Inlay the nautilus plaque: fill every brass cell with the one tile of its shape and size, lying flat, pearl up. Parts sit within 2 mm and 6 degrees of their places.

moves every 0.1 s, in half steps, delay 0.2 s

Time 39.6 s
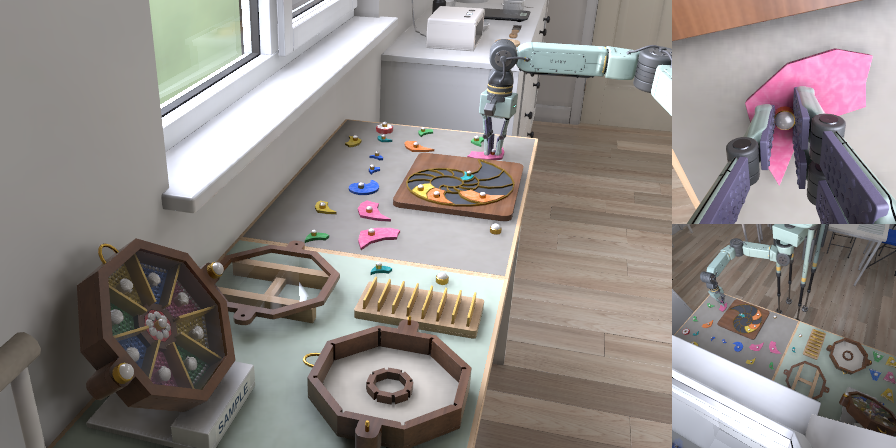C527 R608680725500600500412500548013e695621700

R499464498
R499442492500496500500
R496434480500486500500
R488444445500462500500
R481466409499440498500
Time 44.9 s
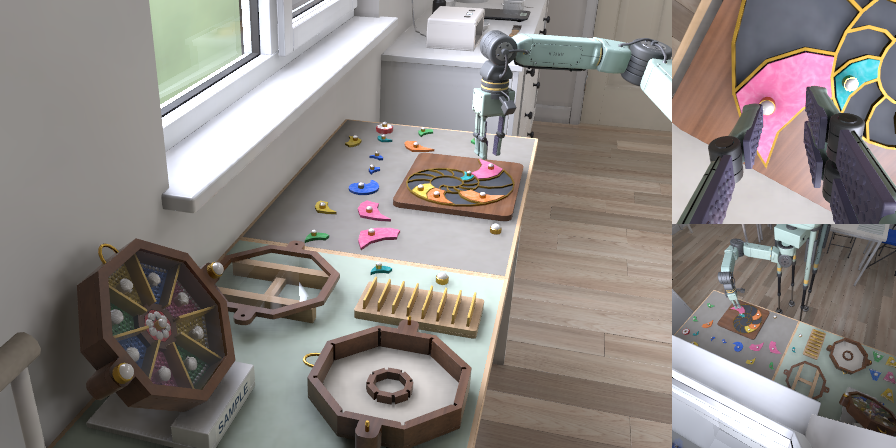C527 R595666687500600500405500469030e684616694

B510529496
B512532495
B513534495
B513537495
B513539495
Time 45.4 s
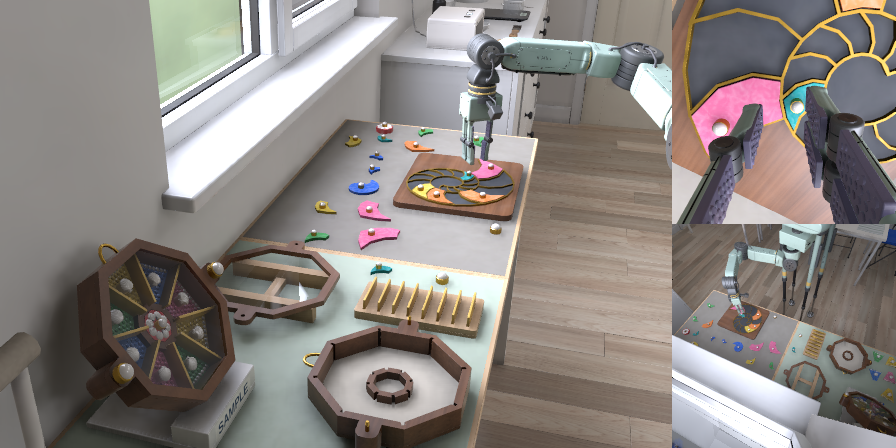C527 R585666677500600500404500471030e673616683

B514541495
B515541495
B516544494
B516544494
B516546494
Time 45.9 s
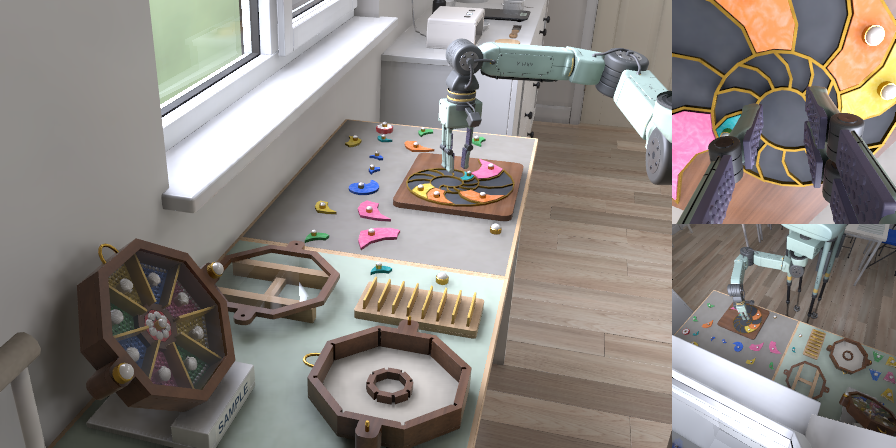C527 R571666664500600500404500473030e659616668

B516546494
B516545494
B516545494
B516545494
B516545494
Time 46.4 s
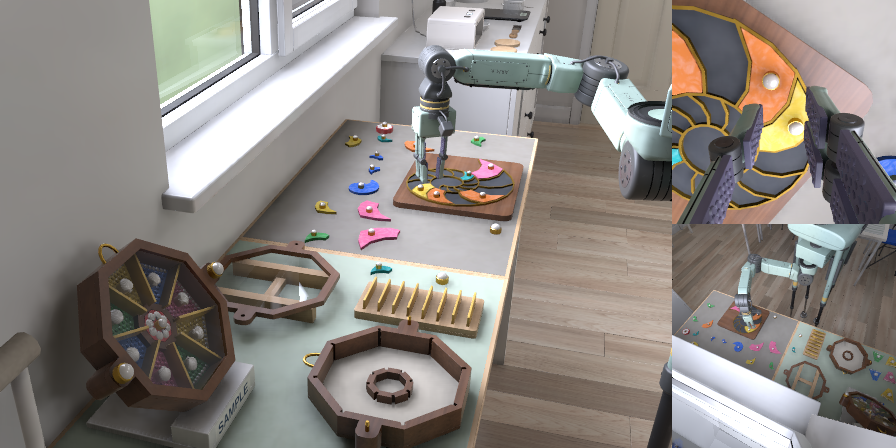C527 R554666650500600500403500475030e642616652

B515543494
B515542494
B514541495
B514539495
B514538495
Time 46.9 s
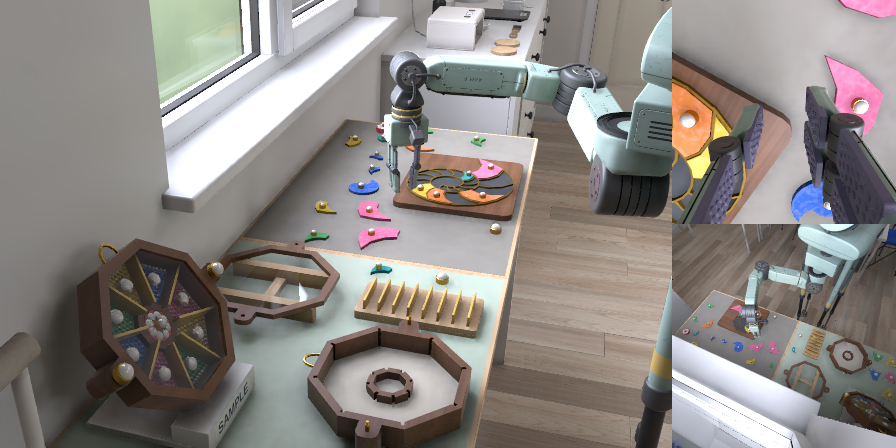C527 R537666636500600500403500477030e626615637

B513535495
B511533495
B510530496
B510527496
B509524497
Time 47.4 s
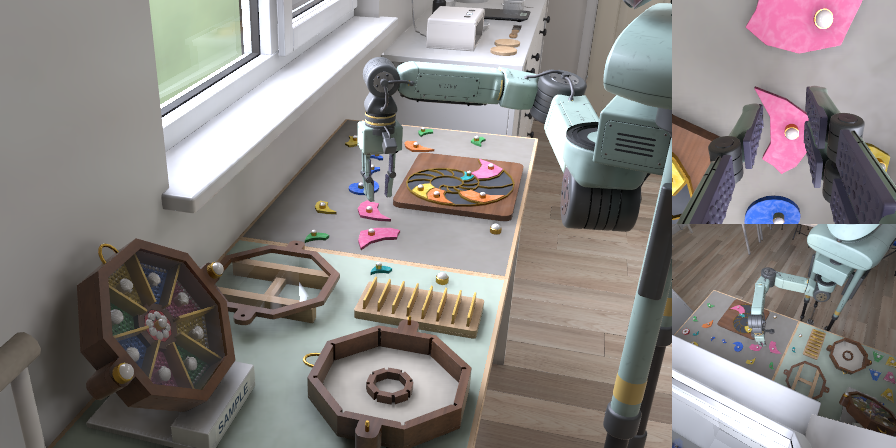C527 R525666626500600500402500479030e613616625

B508522497
B506518498
B505515498
B504511499
B503508499
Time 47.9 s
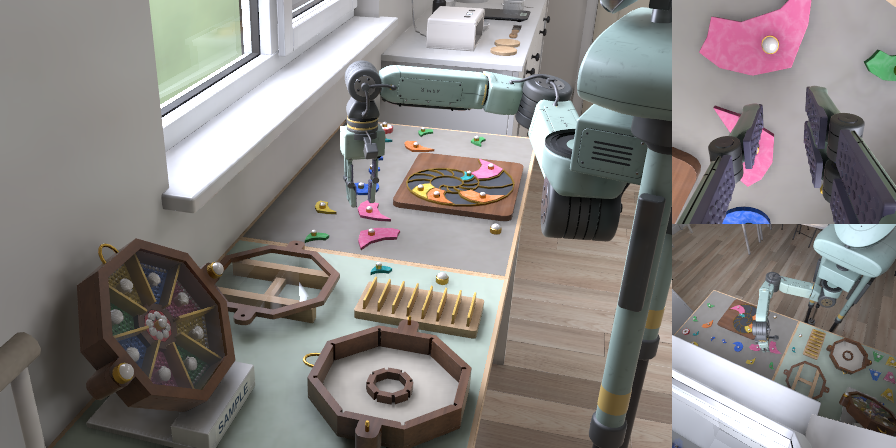C527 R516666620500600500402500480030e605615618

B501504499
hold
hold
hold
hold
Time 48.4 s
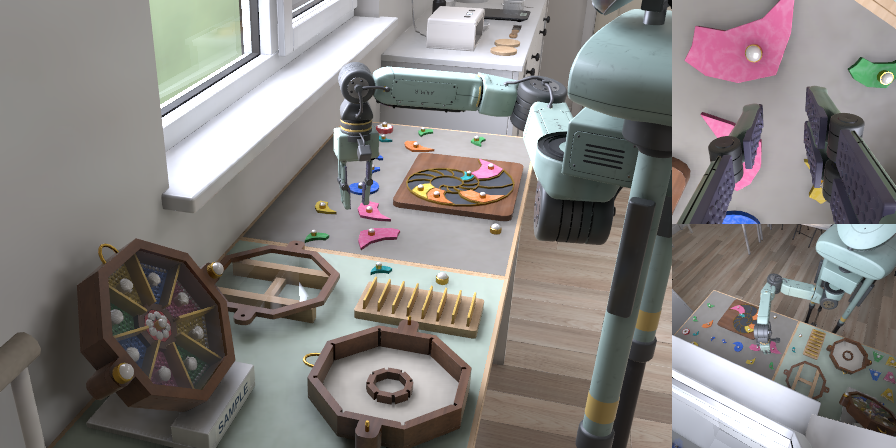C527 R514666619500600500402500480030e604615617

R503490489
R506478475
R512474452
R517478429500498500500
R520484405
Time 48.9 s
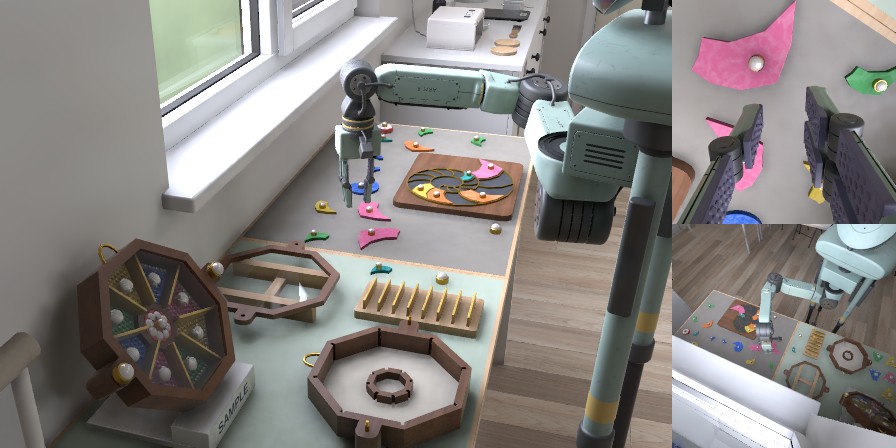C527 R516662613500600500402500480030e605613616

R522488388
R518494381499498498500
R515498377497496499500
R510500377
R506500378498498501500
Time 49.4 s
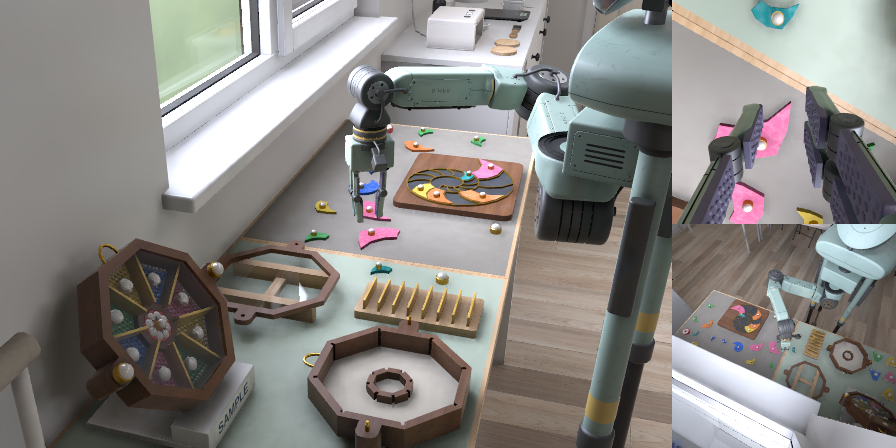C527 R520660584500600501403500477030e604609616

R500500378
R496500379497496499500
R492500379
R486500378498496501500
R481502378
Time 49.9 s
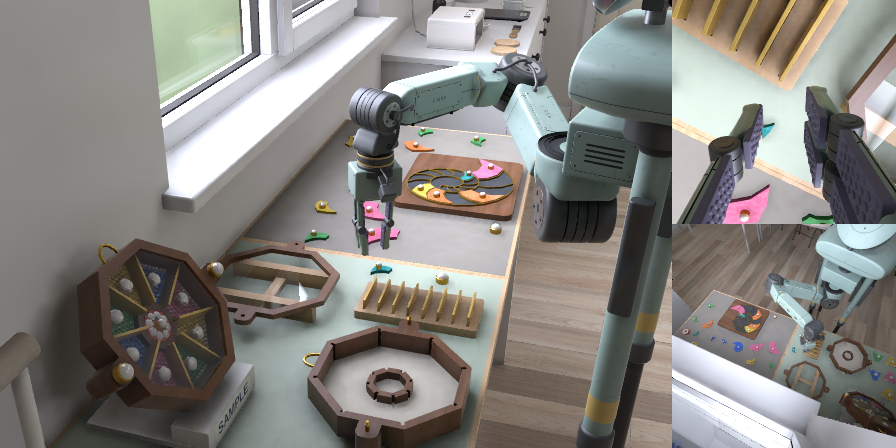C527 R520660552500600501403501475030e586603613

R477502377498498501500
R472500381497498499500e372504449
R465500381e371512439
R460502385498496501500
R456500386e395492417
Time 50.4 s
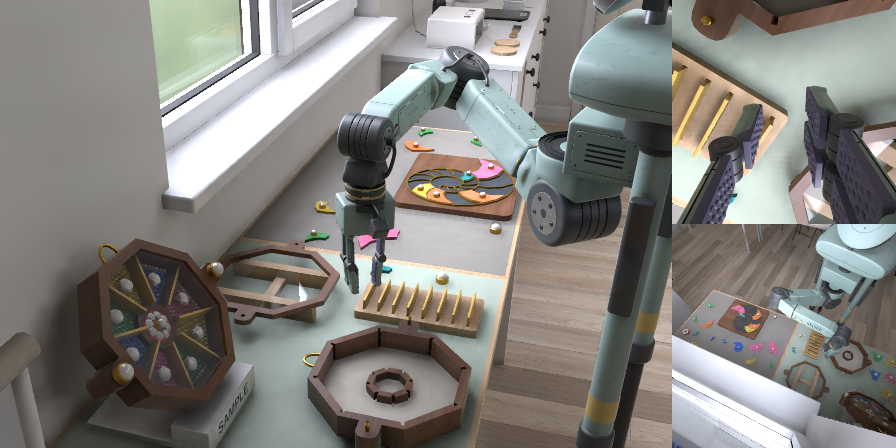C527 R512660517501600501404501473030e554599601

R451498390e394522415
R445500390498496501500e401528408
R439502392e417512401
R437500397e434502402
R434500400499498503500
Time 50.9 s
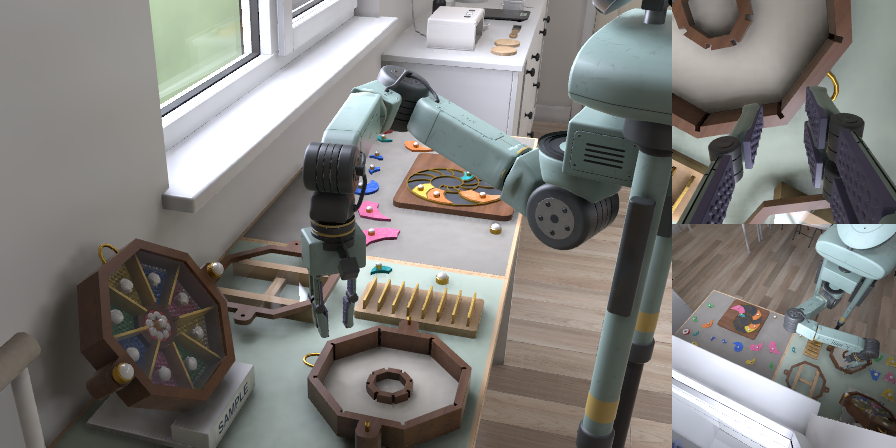C527 R498660488501600501405502470030e527601576

R428500402
R422500403
R421500408
R418504411
R414508412
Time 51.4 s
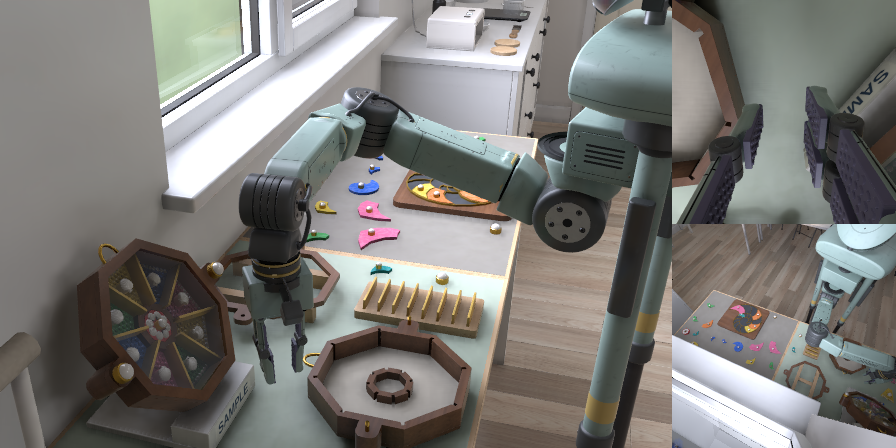C527 R479660462502600501405502469030e514603548

R413524419
R415538427
R431550445
R452552461
R468548479
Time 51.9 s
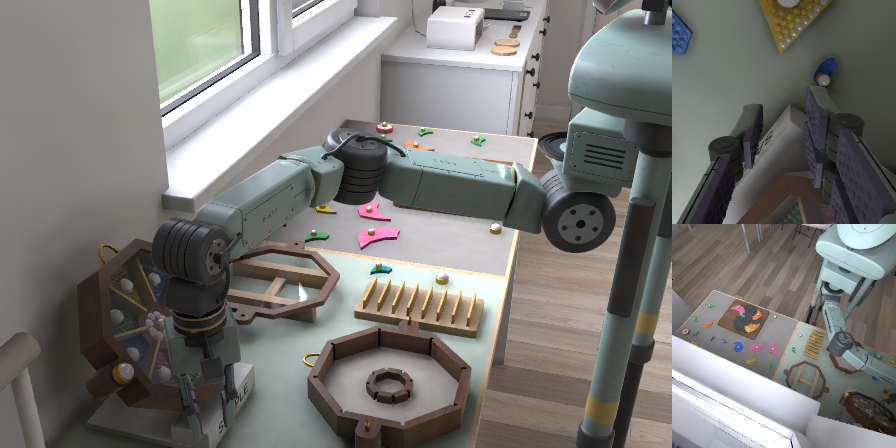C527 R461667444502600501405502469030e510611519

R482536491
R492520501
hold
hold
hold
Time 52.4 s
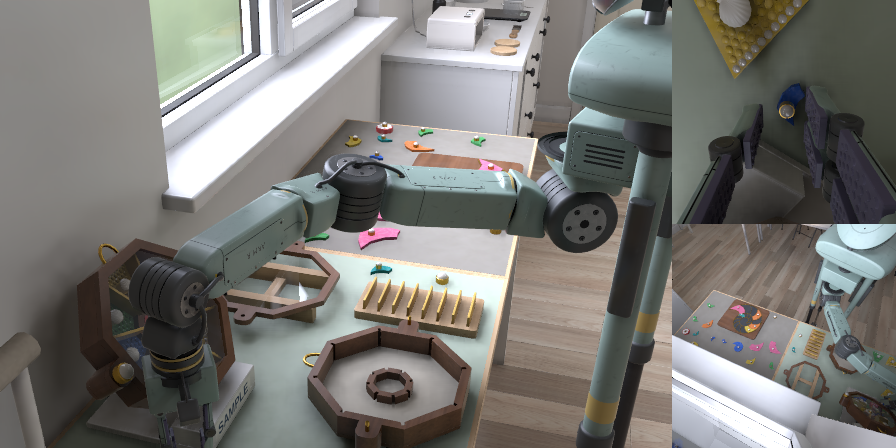C527 R456675441501600500405501469030e509616514

R497508503
R495516504
R497520503
R498516501
R500510500
R500506500
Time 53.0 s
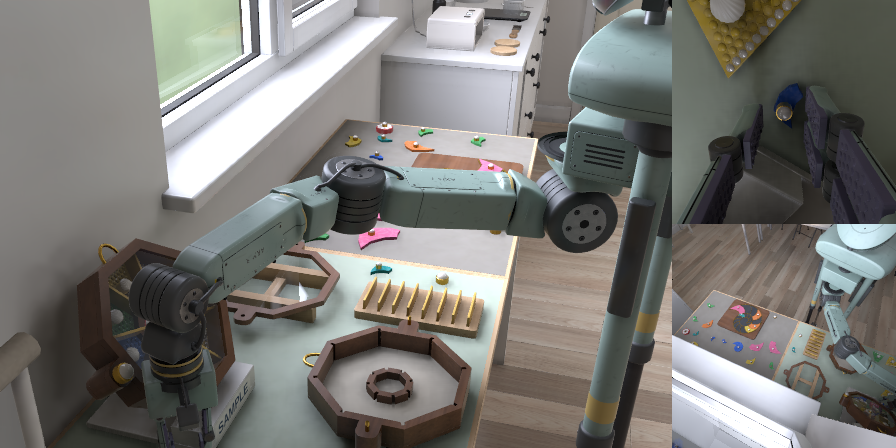C527 R456679442500600500405500469030e509618514

hold
hold
R500500500500500500470
hold
hold
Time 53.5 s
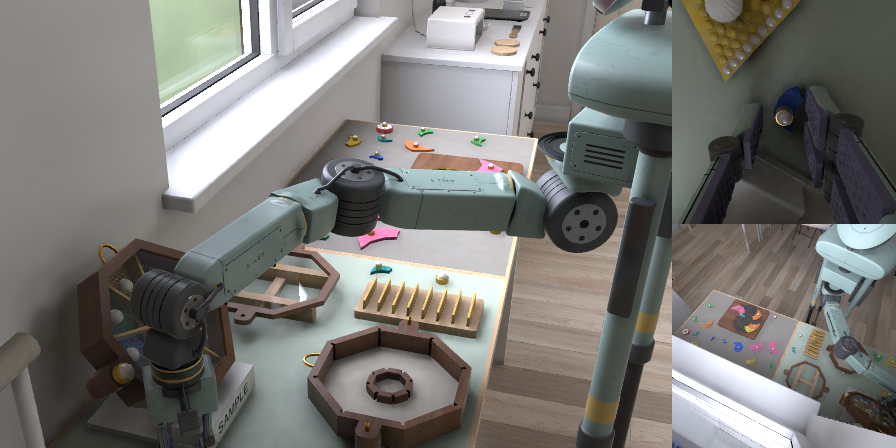C527 R456680442500600500405500469029e509618514

hold
hold
hold
hold
hold
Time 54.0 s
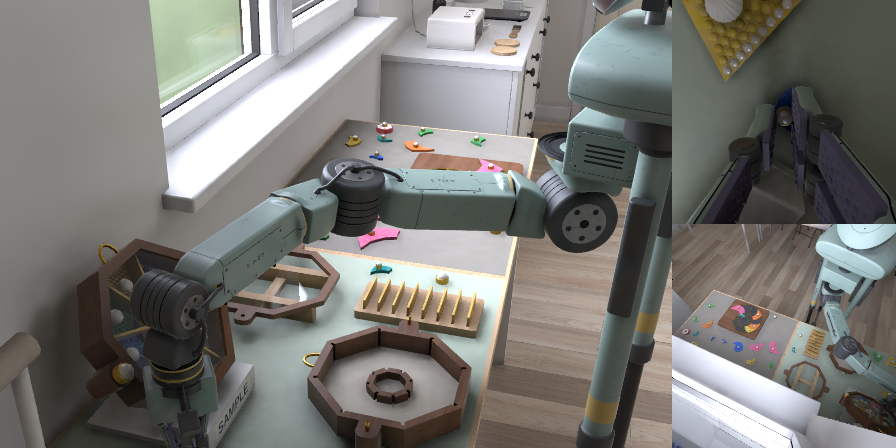C527 R456680442500600500405500469010e509618514

hold
hold
R500482500
R500464500
R500438500
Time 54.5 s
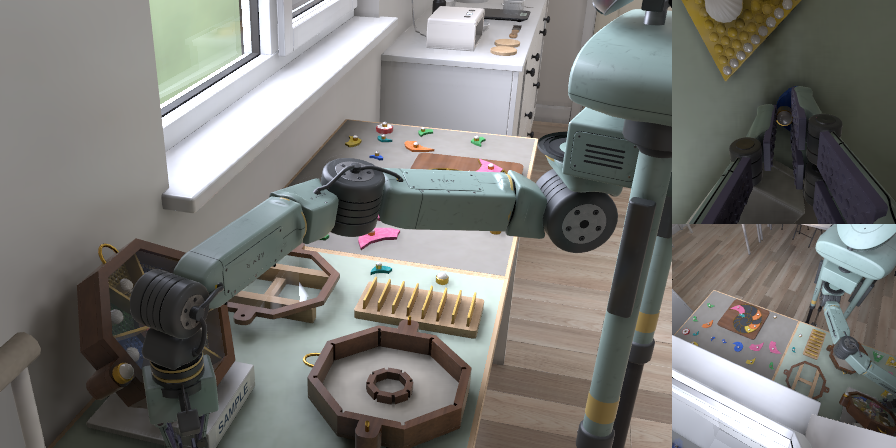C527 R456679442500600500405500469010e509617514

R504422505500504500500
R518410524500514500500
R536410545500526500500
R552436569500540500500
R564468586501552497500
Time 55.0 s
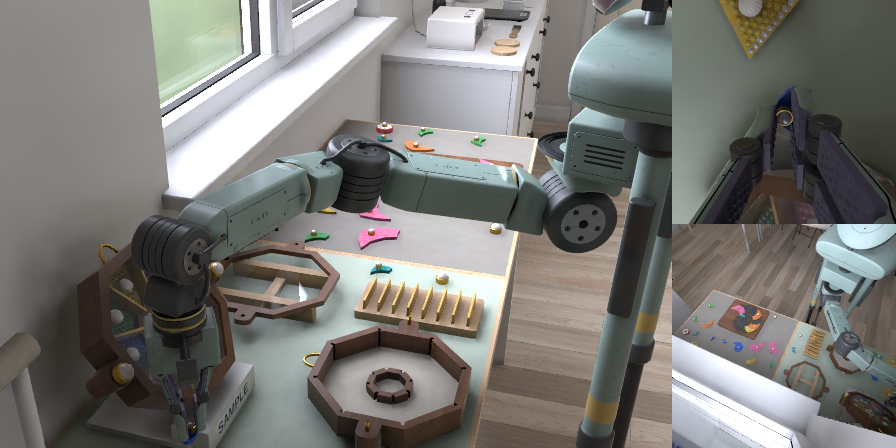C527 R460658446499600500402499479010e511606521

R570490599501558496500
R573498602501558496500
R571502601501558497500
R572502603501560497500e538496616
R570502603499560498500e543506612
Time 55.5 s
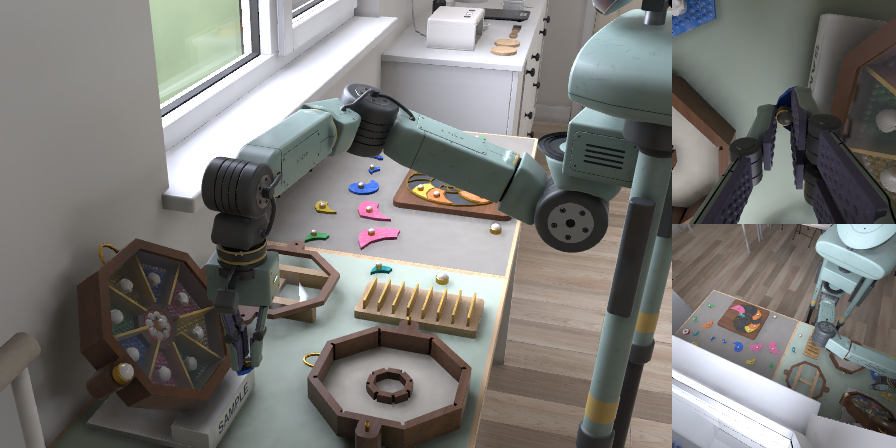C527 R478654471499600500404499529010e517597553

R568502606499560498500
R568500606501560497500e559506605
R568500604501560497500e562518600
R566502607501562497500
R565502609501560497500
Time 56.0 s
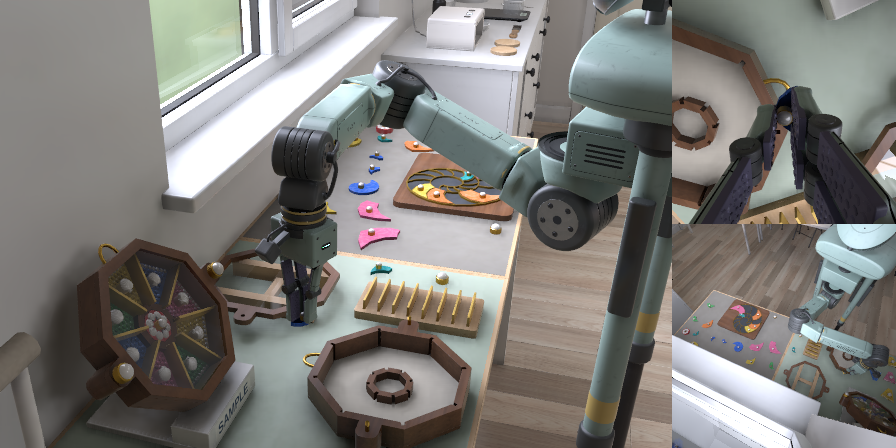C527 R496653498499600500433499574010e532599581

R562500606499558498500
R561500608499560498500
R561500608499560498500
R561502610501562497500e628504563
R559502611501560497500
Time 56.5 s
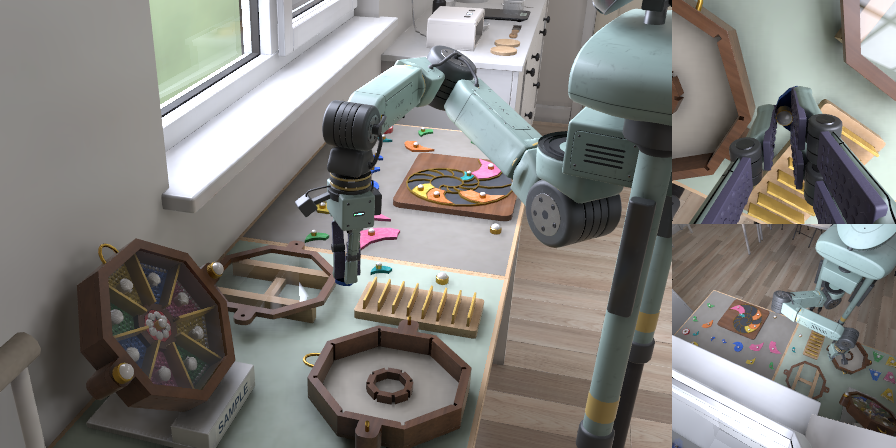C527 R514653530499600500487500599010e561597603

R554500608501560497500
R555500610499560498500
R555500610499560498500
R554500615502560499500
R551500612502558499500
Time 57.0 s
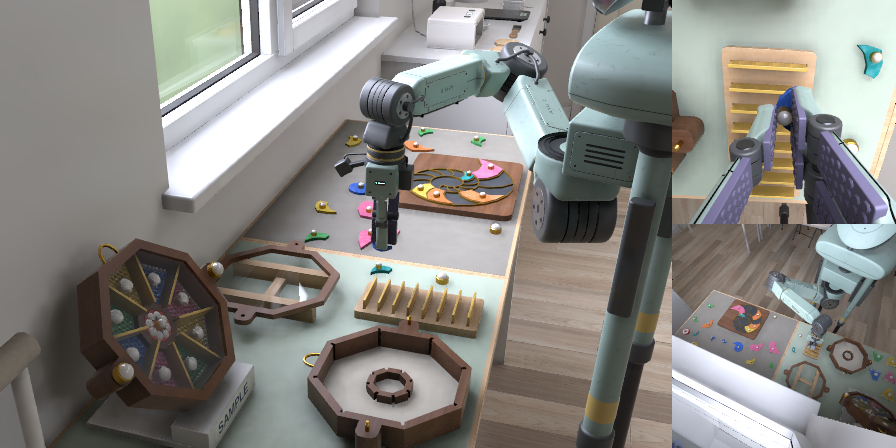C527 R527654556500600499536501593010e598599613

R550500614502560499500e618516487
R549500612500560500500
R547502613501558497500e596494471
R546500613501556497500e582486467
R544500614502550499500e566494470
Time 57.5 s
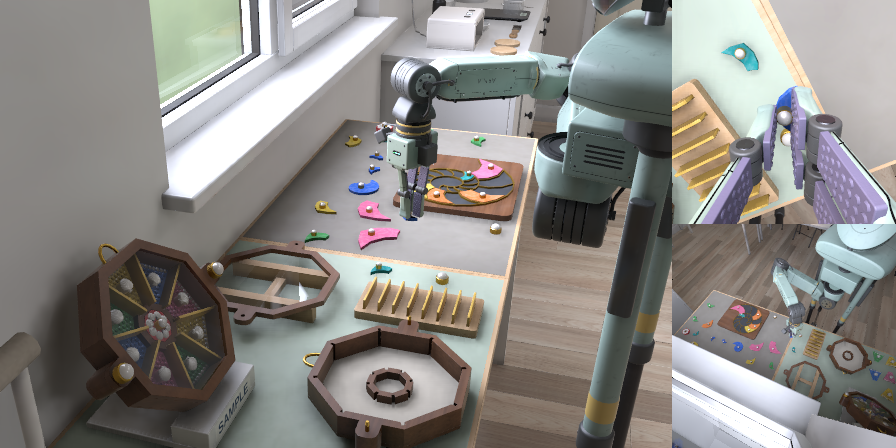C527 R541654586500600499579500561010e628602608

R544500614502538499500
R542500615502522499500
R539500613
R540500615
R539502618
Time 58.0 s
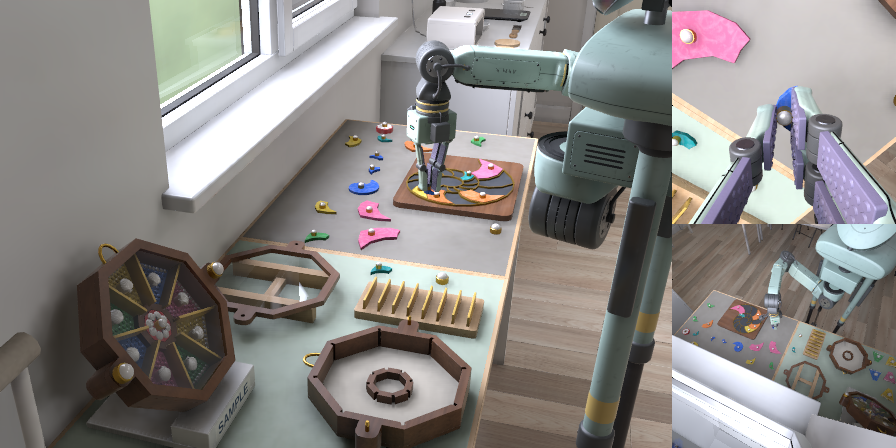C527 R553653616500600499593500536010e641604603

R537504618
R536510617
R533526613
R528542605
R522556586
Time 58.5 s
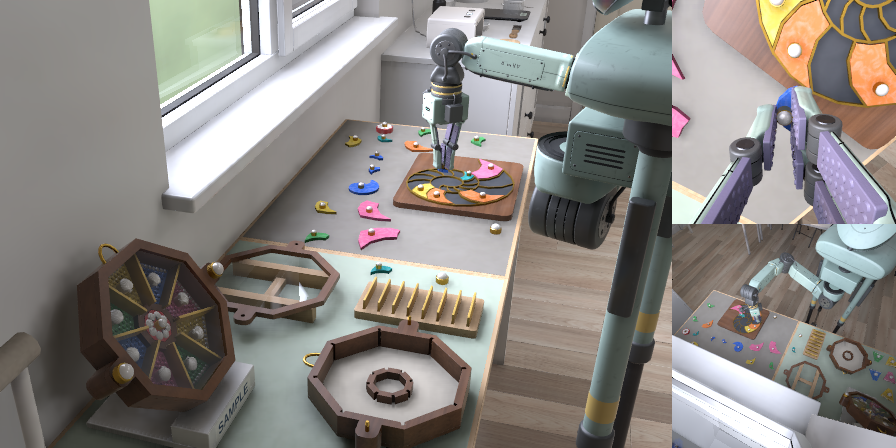C527 R563656647500600499593500536010e641608604

R513558559
R504550532
R500538513
R499520503
hold
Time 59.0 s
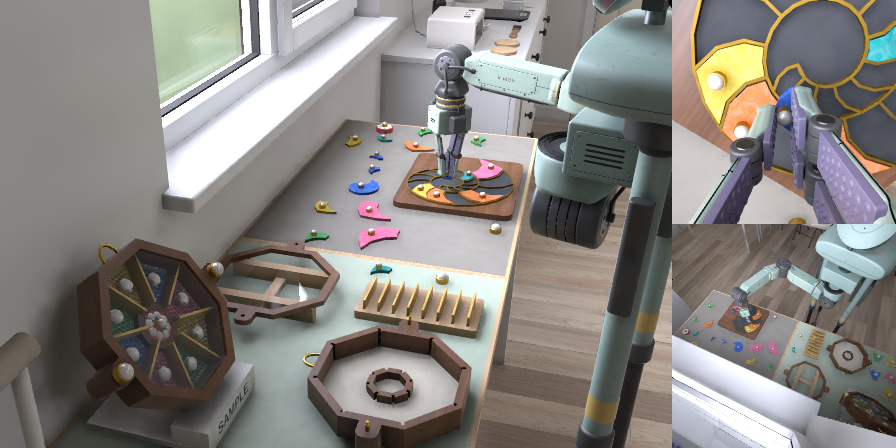C527 R567669661501600500593500536010e639615607

R498500501
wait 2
R499502504
R496506508
R497510505500502500500
R499510503
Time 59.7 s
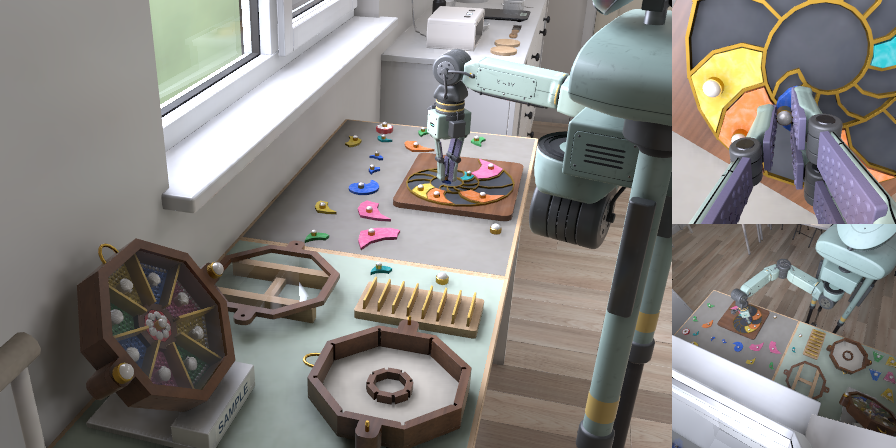C527 R567670661500600500593500536010e639616607

R500512500
R500516500
R500516500
R500514500
R500510500
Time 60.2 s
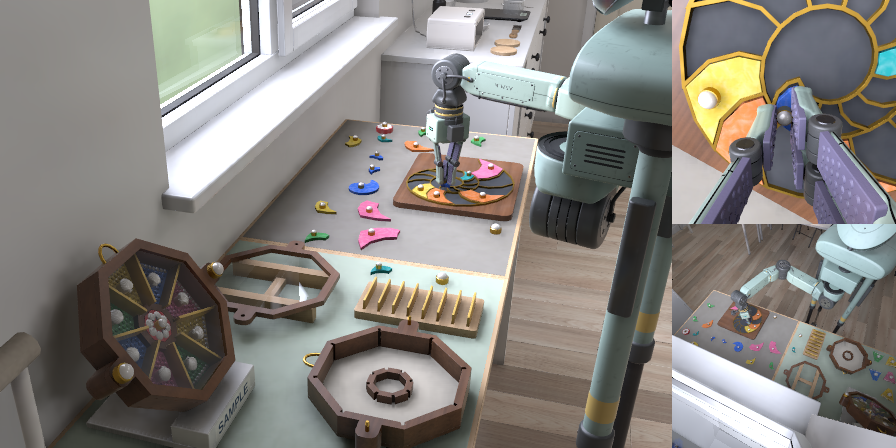C527 R567674662501600500594499535010e639618607

R500508500
R500506500
hold
hold
R500502500500500500510
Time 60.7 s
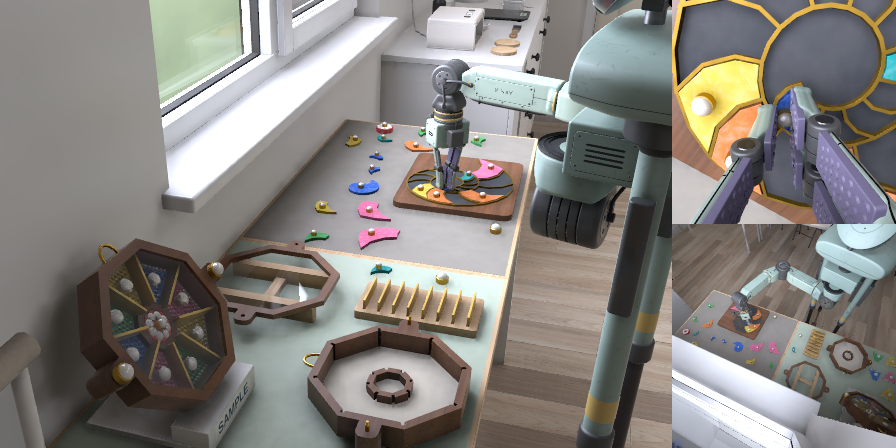C527 R567676662500600500593500535009e639618607

R500502500500500500507
hold
hold
hold
hold
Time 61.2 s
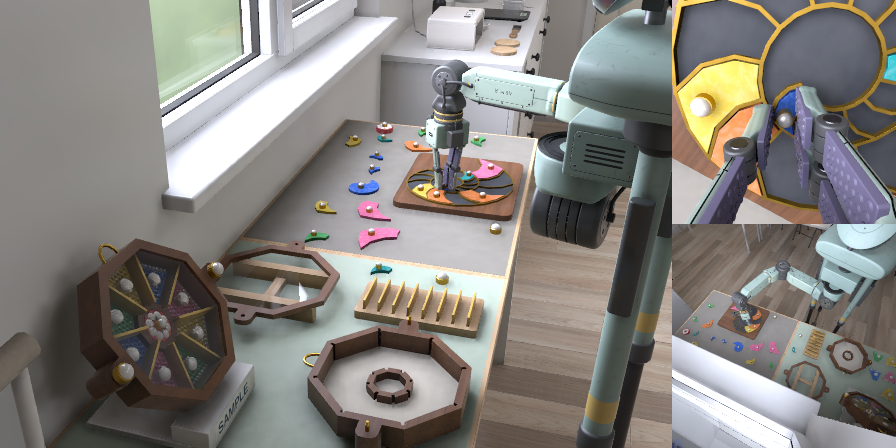C527 R567676662500600500593500535016e639618607

R500482500
R499466496500500500514
R487458475500506500500e501486497
R474460447500514500500
R459470419500522500500
R451482400500528500500
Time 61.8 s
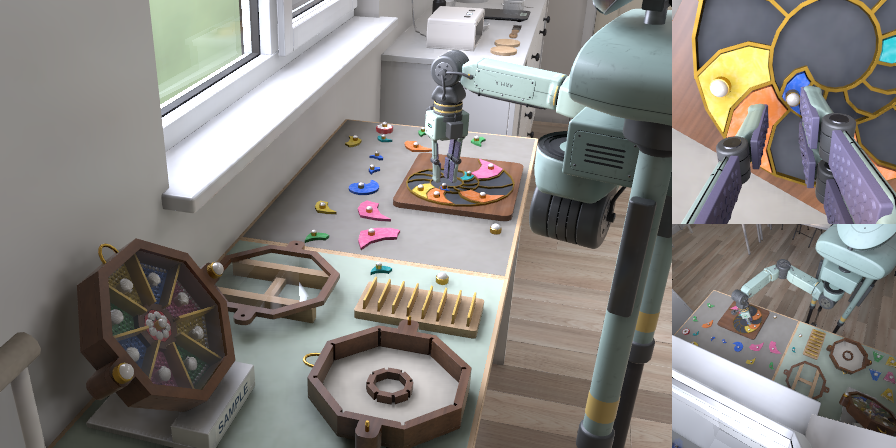C527 R564668656500600500595500531030e639615607

R445490390498530501500
R444496388498532501500
R444500388498532501500
R446500387498530501500
R444500388498530501500
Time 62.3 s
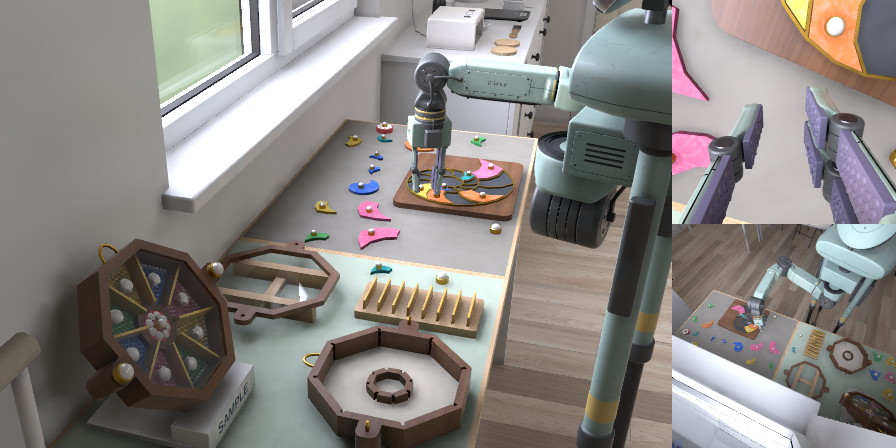C527 R550665628500600501600500504030e637609606

R444500388498532501500
R442502386498532501500
R444502386498532501500e435478515
R445510390498530501500e427480515
R446518392498530501500e418480514
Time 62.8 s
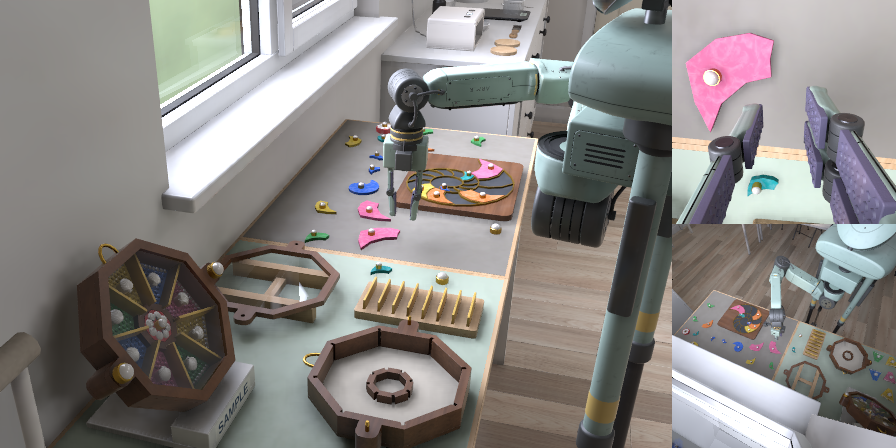C527 R535665599500600501597500476030e625602610

R453528408498526501500e424486512
R464534428498520501500
R479534456498512501500
R488528477
R495516491
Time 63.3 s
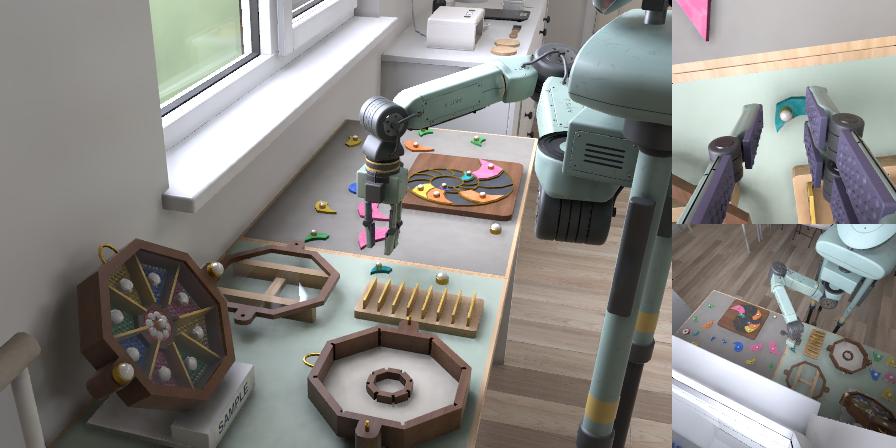C527 R525673577501600500590499457030e607599612

hold
R500500500500502500500
hold
hold
R502510499
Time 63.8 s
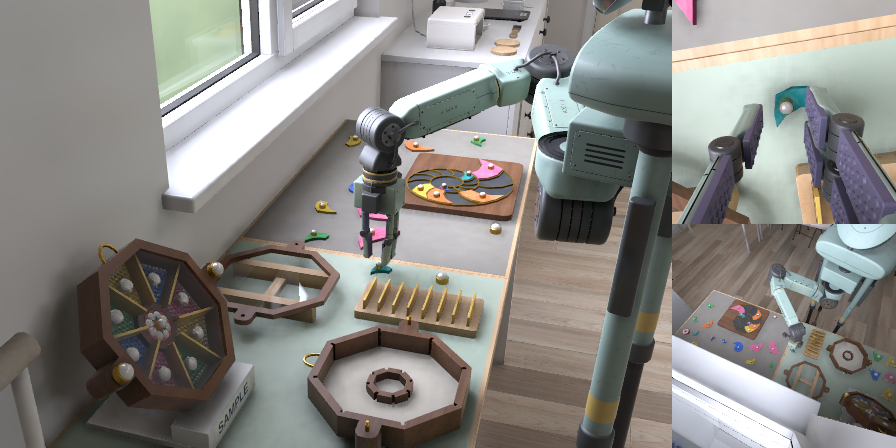C527 R524675576501600500589499455030e605600613

R502520499501498502500
R502522499
R503518501
R500512500
R498508501
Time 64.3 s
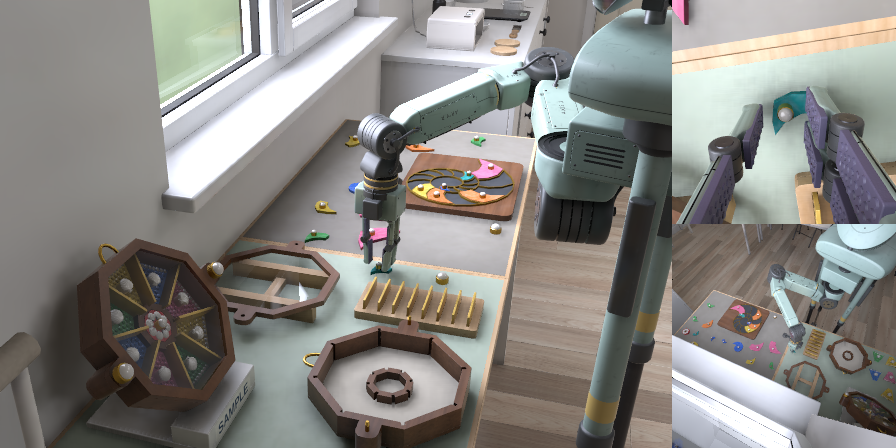C527 R525679576500600500590500456030e605601613

hold
hold
R500500500500500500470
hold
hold
hold
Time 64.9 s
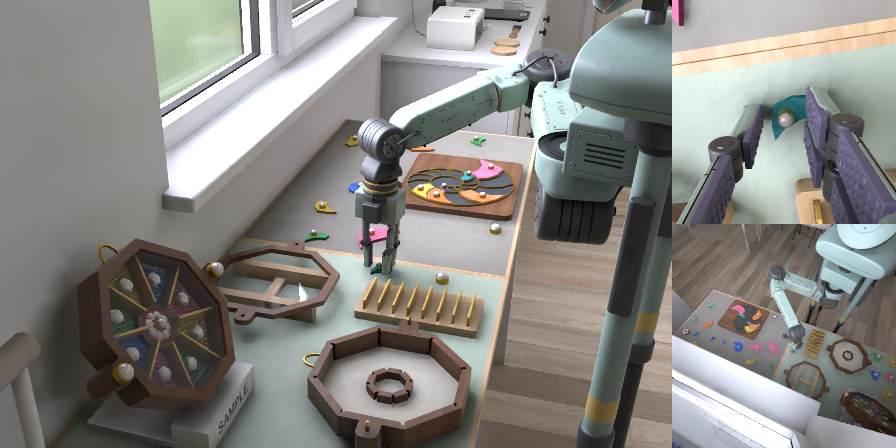C527 R524680576500600500590500456027e605602614

hold
hold
hold
hold
hold
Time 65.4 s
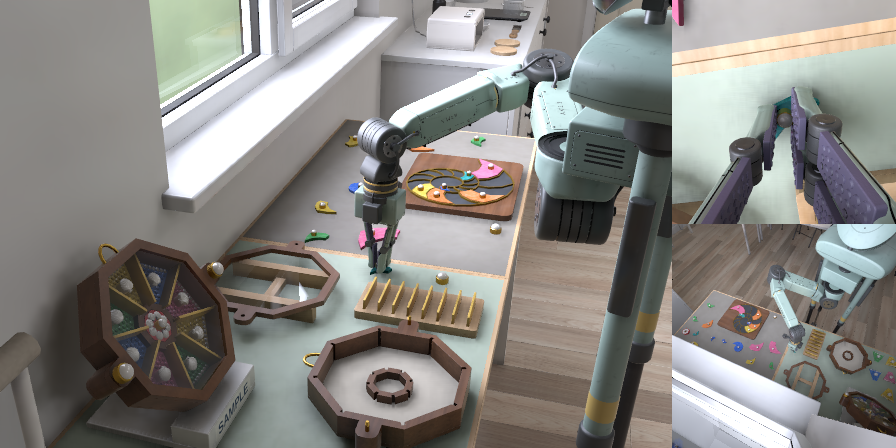C527 R524680576500600500590500456010e605602614

hold
R500482500
R503464501
R504444507500494500500
R511434515499482498500
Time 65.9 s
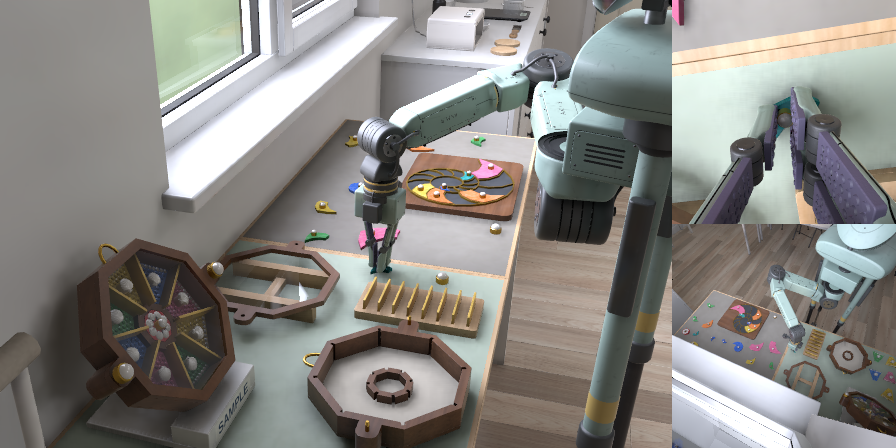C527 R524677576500600500590500456009e606600613

R526444540499460498500e547506495
R542464564500436500500
R550480576498426501500
R551488578500422500500
R550494576501422497500
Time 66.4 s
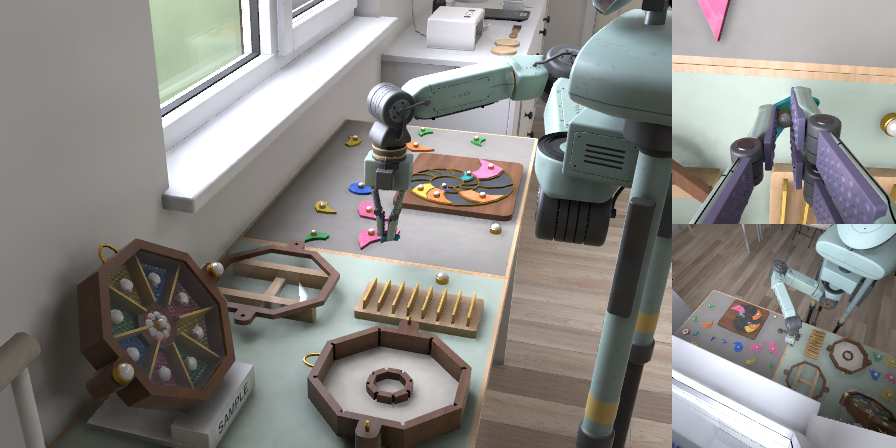C527 R533664588499600499600501497009e620603611

R550498576501424497500
R550500576502422499500
R550502576502422499500
R550502576502422499500
R550500574500424500500e542506480
